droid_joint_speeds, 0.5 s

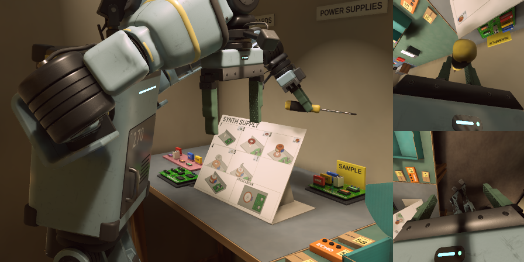R joints 125 67 -82 108 -70 115 -99, 368 -370 394, 0 0 -100, -57 -82 0, 110. L joints 131 41 -110 105 -97 62 56, 556 177 333, 56 -12 -82, 20 98 0, 30. Torso joints 503. Base. Camera 409 -1052 518, -15 97 -20, 99 15 -5

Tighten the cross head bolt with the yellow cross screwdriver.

[-0.01, 0.00, -0.01, 0.00, 0.00, -0.01, 0.00, 0.00, -0.02, 0.63, 0.03, -0.17, 0.60, 0.23, -1.55, 1.00, 0.002, 0.000, 0.000, 0.000]
